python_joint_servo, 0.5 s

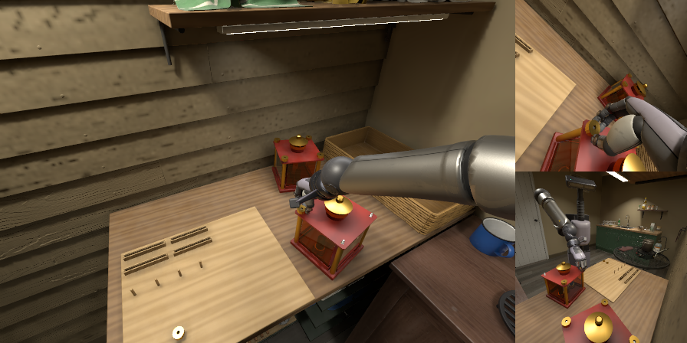R joints 148 24 19 105 -66 -22 41, 549 -132 153, -2 0 -100, 98 19 -2, 9, tips 6 29 103, 19 53 105, 5 48 103, -9 36 46. Torso joints 737. Base. Camera 138 -6 593, 79 -2 -61, -2 -100 0
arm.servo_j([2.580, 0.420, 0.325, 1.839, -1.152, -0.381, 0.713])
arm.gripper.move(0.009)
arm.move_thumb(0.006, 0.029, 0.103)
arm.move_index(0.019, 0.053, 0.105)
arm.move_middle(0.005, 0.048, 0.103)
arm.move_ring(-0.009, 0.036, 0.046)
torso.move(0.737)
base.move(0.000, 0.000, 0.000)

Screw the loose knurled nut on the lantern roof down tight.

arm.servo_j([2.586, 0.424, 0.334, 1.839, -1.144, -0.392, 0.703])
arm.gripper.move(0.020)
arm.move_thumb(0.007, 0.022, 0.103)
arm.move_index(0.020, 0.059, 0.105)
arm.move_middle(0.004, 0.054, 0.104)
arm.move_ring(-0.008, 0.035, 0.048)
